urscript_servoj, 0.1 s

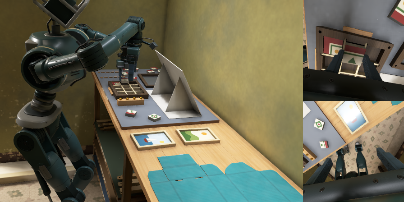R joints 117 36 -87 103 -64 103 -109, 398 -124 1175, 0 0 -100, 0 -100 0, 110. L joints 77 103 -88 114 -92 79 122, 297 498 937, 1 1 -100, 94 35 1, 47. Torso joints 413. Base. Camera 508 -1411 1590, -1 92 -38, 100 5 8
servoj([2.0350, 0.6206, -1.5106, 1.7928, -1.1202, 1.7971, -1.9030]) # right
rq_move(0) # right
servoj([1.3457, 1.7923, -1.5275, 1.9914, -1.6072, 1.3858, 2.1347]) # left
rq_move(146) # left
set_torso([0.413])
set_base([0.000, 0.000, 0.0000])

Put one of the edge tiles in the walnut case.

servoj([1.3372, 1.7887, -1.5365, 1.9888, -1.6132, 1.3700, 2.1367]) # left
rq_move(168) # left
set_base([0.000, 0.000, -0.0001])
